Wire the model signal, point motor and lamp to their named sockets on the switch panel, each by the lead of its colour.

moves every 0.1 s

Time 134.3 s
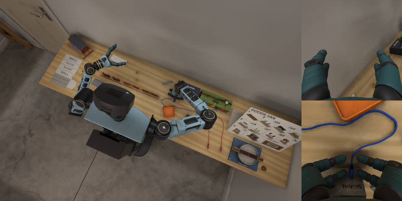C576 R552819342499600498407500537020t519482609i519518609m481518609r481482609e582731281 L446749396586507551546535418112t519566631i519434631m481434631r481566631e369778304

R500488500505500498500
R500483499507500496500
R499477498510500495500
R499473498512500494500e505487480
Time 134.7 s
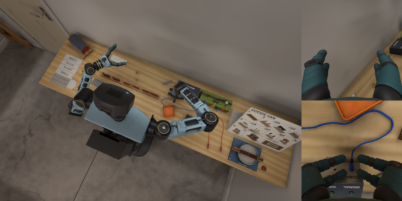C576 R553814342503600506407501537021t519482609i519518609m481518609r481481609e583729277 L446749396586507551546535418112t519566631i519434631m481434631r481566631e369778304

R499471497514500494500
R499471498515500493500
R499473497516500492500
R499475498516500492500
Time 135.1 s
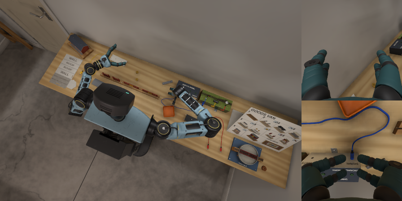C576 R553805342510597521407502537021t519482609i519518609m481518609r481481609e584726269 L446749395586507551546535418112t519566631i519434631m481434631r481566631e369777304

R499476498515499493500
R499477499513500494500
R499481499509500496500
R499485498505500497500
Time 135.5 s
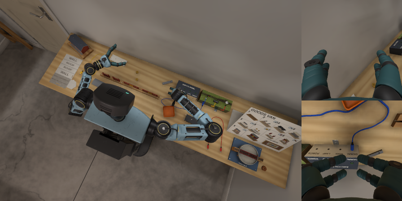C576 R553797342517592537407502537021t519482609i519518609m481518609r481481609e585725262 L446749395586507551546535418112t519566631i519434631m481434631r481566631e369777304

R499491498
hold
hold
hold
B499499500
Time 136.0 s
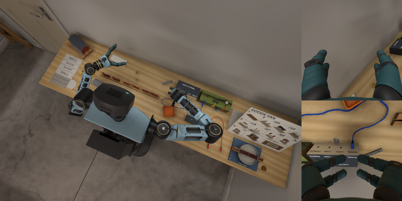C576 R553796342518591537407503537021t519482609i519518609m481518609r481481609e585724261 L446749396586507551546535418112t519566631i519434631m481434631r481566631e369777304

B494493500
B484481500
R501499497 B475470499
B470464499
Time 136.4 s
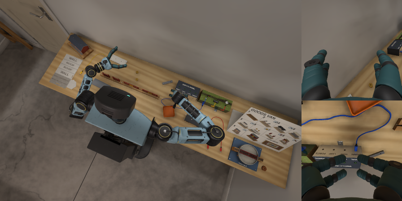C576 R556796335518591537407504537021t519482609i519518609m481518609r481481609e589724252 L449750389586507551546534418112t519566631i519434631m481434631r481566631e374777296

B470465499
B477473499
R498500504500500500500 B488486499
hold
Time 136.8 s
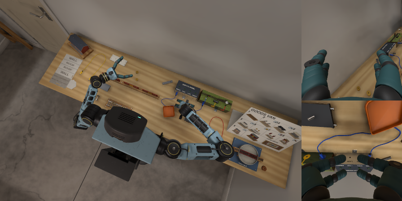C576 R565795318518591538407502537021t519482609i519518609m481518609r481481609e596724239 L459748372586507551546536419112t519566631i519434631m481434631r481566631e381777283

hold
hold
hold
hold
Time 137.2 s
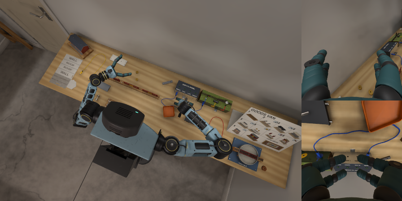C576 R563796322518591537407503537021t519482609i519518609m481518609r481481609e595724239 L457749375586507551546535418112t519566631i519434631m481434631r481566631e380777284

hold
hold
hold
hold
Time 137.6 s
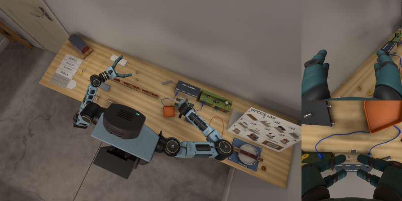C576 R564796320518591538407503537021t519482609i519518609m481518609r481481609e595724239 L458749374586507551546535418112t519566631i519434631m481434631r481566631e380777284

hold
hold
hold
R501499497499502501500
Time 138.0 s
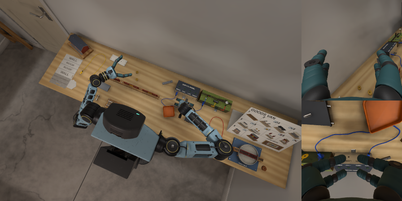C576 R564795320518591538407503537021t519482609i519518609m481518609r481481609e595724239 L457749374586507551546535418112t519566631i519434631m481434631r481566631e380777284

R502499495499504503500
R505499490498508505500
R508500486497511507500
R512501481497516508500
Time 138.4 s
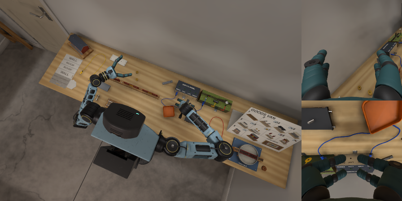C576 R565795319516592535409500543021t519482609i519518609m481518609r481481609e595724236 L457749375586507551546535418112t519566631i519434631m481434631r481566631e380777284

R516501477497520509500
R518502475499522508500
R519502475501523507500
R519503475503524504500
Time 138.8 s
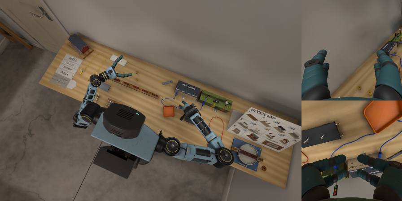C576 R571796311514595529423492564021t519482609i519518609m481518609r481481609e594723228 L457749374586507551546535418112t519566631i519434631m481434631r481566631e380777284

R520503475504524501500
R520503476505524499500
R520503476506524498500
R520503476506524498500
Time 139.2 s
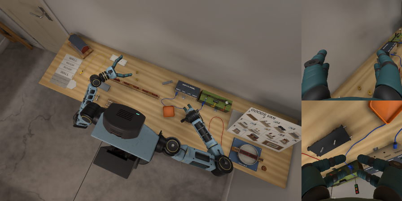C576 R577797304520593529441488580021t519482609i519518609m481518609r481481609e591722218 L457749374586507551546535418112t519566631i519434631m481434631r481566631e380777284

R520503476506525499500
R521503476505525500500
R521502476505525502500
R522502475504524503500e486498477
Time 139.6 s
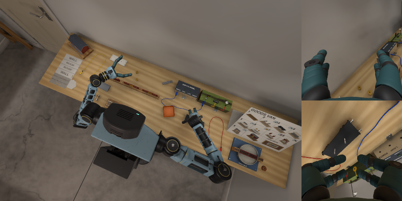C576 R585798296529591528465482592021t519482609i519518609m481518609r481481609e588721211 L457749374586507551546535418112t519566631i519434631m481434631r481566631e380777284

R522502475505524503500e486499478
R523503475505524503500e487499479
R523503475505525502500e488498481
R523502475505525502500e488498482
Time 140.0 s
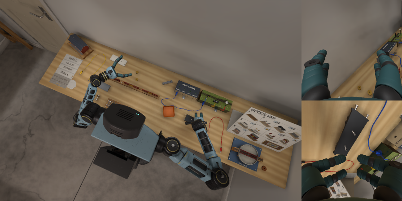C576 R593799287533591524496475597021t519482609i519518609m481518609r481481609e583721203 L457749374586507551546535418112t519566631i519434631m481434631r481566631e380778284

R524502475505525502500e487499483
R524502475506525502500e487499483
R524502475506525502500e487500484
R524502475506524502500e488500485
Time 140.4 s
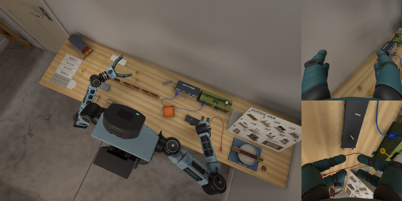C576 R602800279537591520525469592021t519482609i519518609m481518609r481481609e579720198 L457749374586507551546535418112t519566631i519434631m481434631r481566631e380778284

R524502475506524501500e488501487
R525502475506524501500e486503488
R525502475507524501500
R525502474507524501500
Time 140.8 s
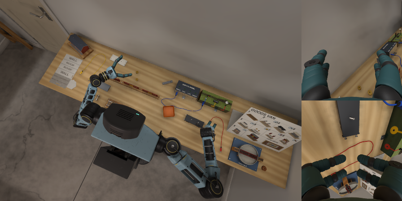C576 R610801271540590516549464579021t519482609i519518609m481518609r481481609e575721193 L457749374586507551546535418112t519566631i519434631m481434631r481566631e380777284

R525502474507524501500
R526502474507525501500
R526502475507524501500
R525501475507524502500
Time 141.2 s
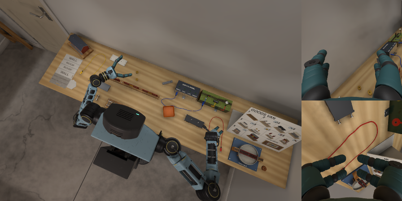C576 R619802262543590512569459560021t519482609i519518609m481518609r481481609e571722191 L457749374586507551546535418112t519566631i519434631m481434631r481566631e380777284

R524501475506523505500e494505495
R523501476506522508500e496507497
R522501477505521510500
R521502478505521512500
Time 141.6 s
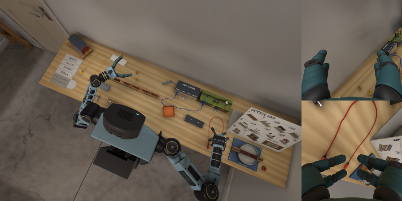C576 R626803255539592508583461540021t519482609i519518609m481518609r481481609e570723189 L457749374586507551546535418112t519566631i519434631m481434631r481566631e380778284

R520504479504521513500
R519508480504521514500
R518511481504521513500
R517514482504521513500
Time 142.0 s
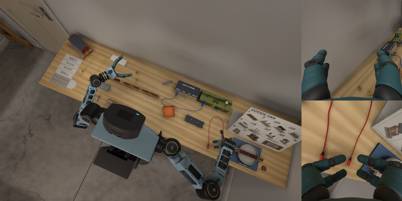C576 R634805248524597504596475513021t519482609i519518609m481518609r481481609e573724192 L457749374586507551546535418112t519566631i519434631m481434631r481566631e380778284

R516517483504520513500
R513521486503519513500
R511524489502517513500
R507526492502514511500e517507520
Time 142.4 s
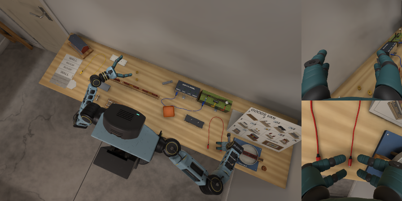C576 R638812243510599504599491491021t519482609i519518609m481518609r481481609e578726197 L457749374586507551546535418112t519566631i519434631m481434631r481566631e380778284

R504526496501510509500e516507520
R501522498501506506500
R500516499500503503500
hold
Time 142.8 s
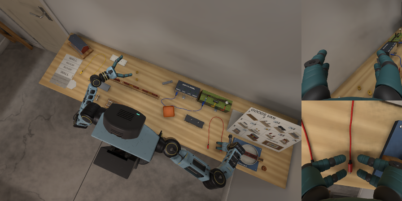C576 R640820242501600505598499482021t519482609i519518609m481518609r481481609e583728203 L458749374586507551546535418112t519566631i519434631m481434631r481566631e380778284

R499503499
hold
hold
hold
R498501499
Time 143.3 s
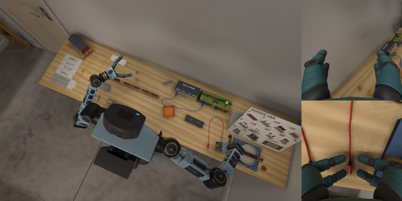C576 R640821242501600505598500481021t519482609i519518609m481518609r481481609e583728204 L458749374586507551546535418112t519566631i519434631m481434631r481566631e380778284

R496502499
R495503499
R495503499500501500500
R496503499
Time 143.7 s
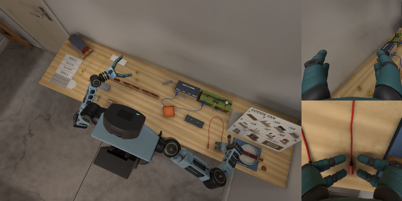C576 R638822241501600504598500481021t519482609i519518609m481518609r481481609e583728203 L457749374586507551546535418112t519566631i519434631m481434631r481566631e380778284

R496503499
R497504499e503497503
R498505499e504495505
R499506500e504494506
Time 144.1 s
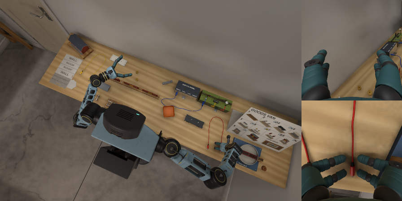C576 R638824241501600504598500480021t519482609i519518609m481518609r481481609e583727204 L457749374586507551546535418112t519566631i519434631m481434631r481566631e380778284

R499506500e504495506
R499505500e504495506
R499505499
R499505499
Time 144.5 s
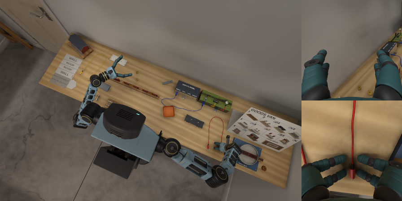C576 R638826241501600504598500480021t519482609i519518609m481518609r481481609e585725206 L458749374586507551546535418112t519566631i519434631m481434631r481566631e380777284

R499505500
R499506500e504497506
R499499500e499499499
hold
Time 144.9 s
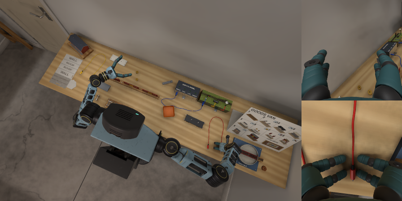C576 R638827241501600504598500481021t519482609i519518609m481518608r481482608e586725208 L457749374586507551546535418112t519566631i519434631m481434631r481566631e380777284

Rr500499502
hold
Rm500501502
hold
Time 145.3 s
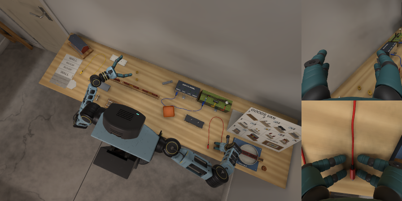C576 R638826241501600504598500481021t519482609i519518609m481518609r481482609e585725207 L457749374586507551546535418112t519566631i519434631m481434631r481566631e380777284

Rt500505500i500495500m500495501r500505501
Rm500495500r500505500
Rt500505500i500495500m500495500r500505500
Rt500505500i500495500m500495500r500505500
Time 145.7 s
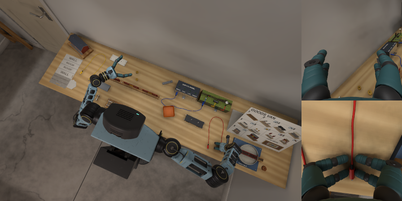C576 R638826241501600504598500480011t519487609i519514609m481514609r481486609e585725207 L457749374586507551546535418112t519566631i519434631m481434631r481566631e380777284

Rt500505500i500495500m500495500r500505500
Rt500505500i500495500m500499500r500501500
Rt500505500i500495500m500501500r500499500
Rt500505500i500495500
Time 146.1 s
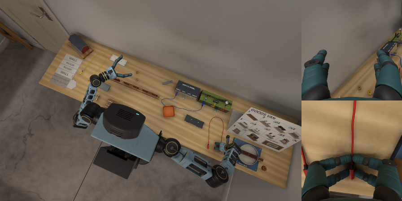C576 R638826241501600504598500480000t519493609i519508609m481513609r481487609e585725207 L457749374586507551546535418112t519566631i519434631m481434631r481566631e380777284

Rt500502500i500497500m500499500r500501500
Rt500502498i500496497m500494497r500506497
Rt500506495i500491492m500488493r500512493
Rt500509492i500486487m500484488r500516488
Rt500509492m500484488r500516488
Ri500486488
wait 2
R499496500
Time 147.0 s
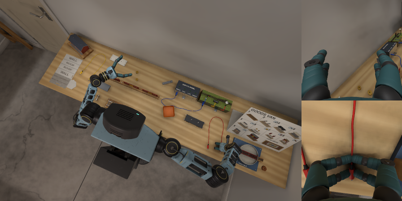C576 R638826241501600504598500480000t519495608i519506608m481510609r481490609e585725207 L457749374586507551546535418112t519566631i519434631m481434631r481566631e380777284

R499490500
R498481500500499498500
R499472501500498496500
R499467503500495493500
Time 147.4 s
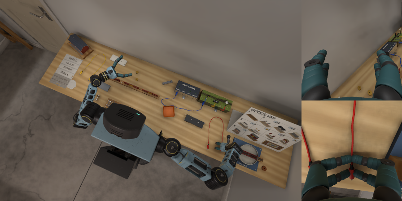C576 R638822241503600505598498481000t519495608i519506608m481510609r481490609e583724203 L458749374586507551546535418112t519566631i519434631m481434631r481566631e380777284

R500465506499491490500
R502468513498487487500
R504473518498484486500
R506478523498482485500e495498494
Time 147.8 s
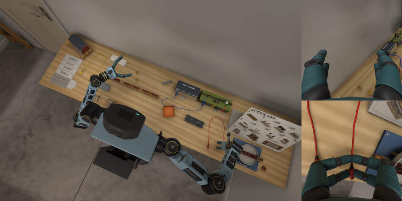C576 R639811245515599504599485494000t519495608i519506608m481510609r481490609e579722198 L457749374586507551546535418112t519566631i519434631m481434631r481566631e381777284

R506481526497480484500e497499497
R507482527497480484500e499500499
R507482528497480484500
R507483528497480484500
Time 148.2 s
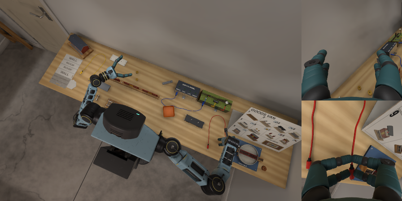C576 R642805253531595506593468516000t519495608i519506608m481510609r481490609e578722197 L457749374586507551546535418112t519566631i519434631m481434631r481566631e380777284

R506483528496480484500
R506483528495480486500
R505483530495479488500
R500485530494478491500
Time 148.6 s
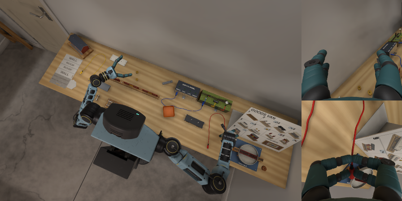C576 R644799263544589511581455539000t519495608i519506608m481510609r481490609e580721199 L457749374586507551546535418112t519566631i519434631m481434631r481566631e380777284

R494488530493477494500
R485492529492477496500
R476497528492477498500
R469501527492476498500
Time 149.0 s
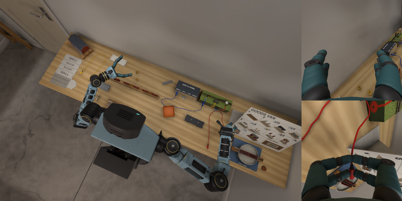C576 R642797272546587514567455559000t519495608i519506608m481510609r481490609e582720202 L458749374586507551546535418112t519566631i519434631m481434631r481566631e380777284

R465503527492476499500e505501507
R464504526492476499500e505501508
R464504526492476499500e506502509
R464504526492476499500e506501509
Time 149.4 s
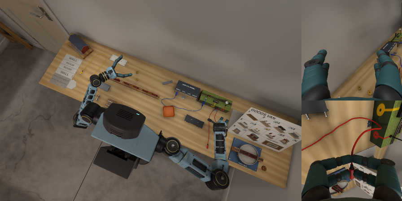C576 R631798280544588518547460579000t519495608i519506608m481510609r481490609e584720204 L457749374586507551546535418112t519566631i519434631m481434631r481566631e380777284

R464504526493476498500
R464504525493476498500
R464504525493475498500
R464504525493475498500
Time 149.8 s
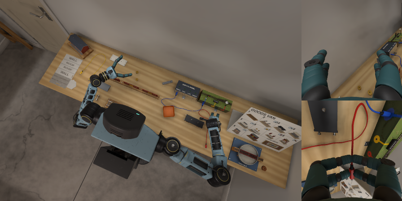C576 R617799290540589523519468593000t519495608i519506608m481510609r481490609e586720208 L457749374586507551546535418112t519566631i519434631m481434631r481566631e380777284

R465504525494475498500
R465504525494475497500
R466503525494476497500
R466503525494476497500
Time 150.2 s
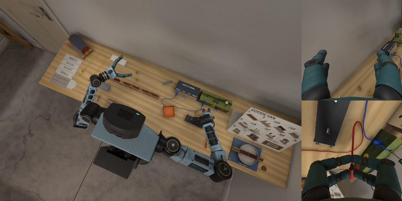C576 R606801299535590527491475596000t519495608i519506608m481510609r481490609e589721214 L457749374586507551546535418112t519566631i519434631m481434631r481566631e380777284

R466503525495475497500
R466504525495475497500
R467504524495475498500
R469503523494476499500
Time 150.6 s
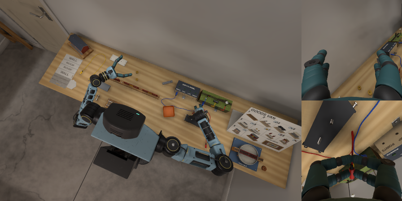C576 R595802307531590530463482591000t519495608i519506608m481510609r481490609e592723221 L457749374586507551546535418112t519566631i519434631m481434631r481566631e380777284

R470502522492477501500
R471502521490478503500
R472501520488479505500e508500534
R473501519487480506500e506499537
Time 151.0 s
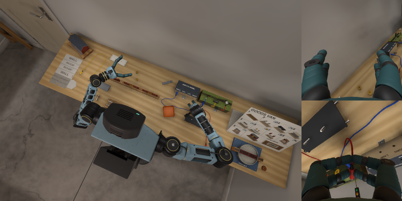C576 R585804314521594527441490580000t519495608i519506608m481510609r481490609e594725231 L457749374586507551546535418112t519566631i519434631m481434631r481566631e380777284

R475501518486480507500e505498537
R476505517486480506500e503502537
R477508517487479506500e501503538
R479513517489479505500
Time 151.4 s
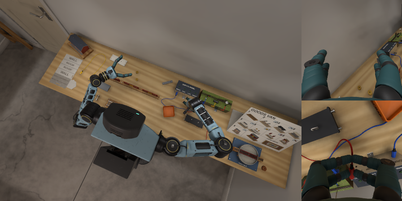C576 R578805319511598517427496568000t519495608i519506608m481510609r481490609e596725244 L457749374586507551546535418112t519566631i519434631m481434631r481566631e380777283

R481518516489479504500
R484522515489480505500
R488524513489482505500
R494524512491486505500
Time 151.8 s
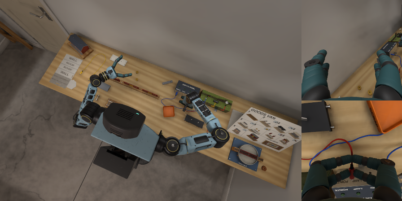C576 R571812325502600504412500547000t519495608i519506608m481510609r481490609e594727256 L457749374586507551546535418112t519566631i519434631m481434631r481566631e380777283

R498522510492490504500
R501518507
R501513505
R501508502499499500500
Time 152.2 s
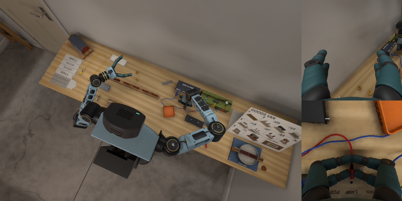C576 R571819328498600496408500539000t519495608i519506608m481510609r481490609e592731264 L457749374586507551546535418112t519566631i519434631m481434631r481566631e380777283

hold
R500500500500500500500
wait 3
R499500499
R500500500501500500500
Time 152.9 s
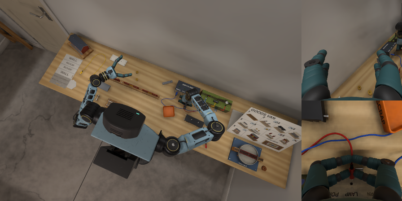C576 R571820328498600496408500539000t519495608i519506608m481510609r481490609e591731264 L457749374586507551546535418112t519566631i519434631m481434631r481566631e380777283

R501500501502501499500
R502499502503502499500
R502499503503502499500
R502499503503502499500
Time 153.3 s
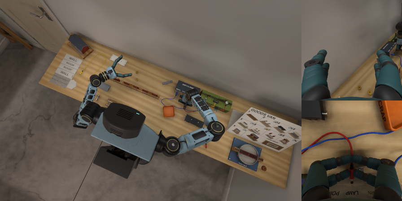C576 R572820329499600498408500540000t519495608i519506608m481510609r481490609e591731264 L457749374586507551546535418112t519566631i519434631m481434631r481566631e380777283

R503500504
R503500505502501499500
R503500505
R502499506
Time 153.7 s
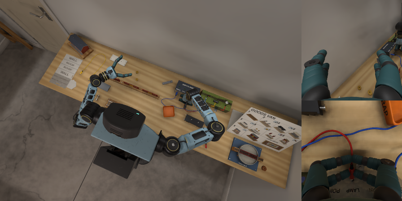C576 R573820331500600500409500541000t519495608i519506608m481510609r481490609e591731264 L457749374586507551546535418112t519566631i519434631m481434631r481566631e380777283

R502499506
R503499506
R504499507
R504499508
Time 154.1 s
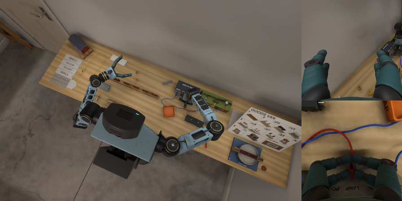C576 R573820332500600500409500541000t519495608i519506608m481511609r481490608e591732266 L457749374586507551546535418112t519566631i519434631m481434631r481566631e380777283

R504499509
R504499509
R504499507
hold
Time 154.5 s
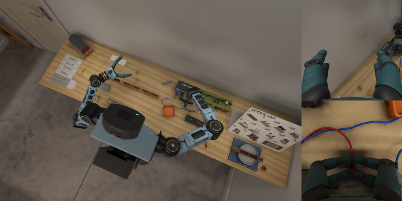C576 R574820334500600500409500541000t519495608i519506608m481511609r481490608e590732267 L457749374586507551546535418112t519566631i519434631m481434631r481566631e380777283

R503499504
R502499503
R502499502
hold
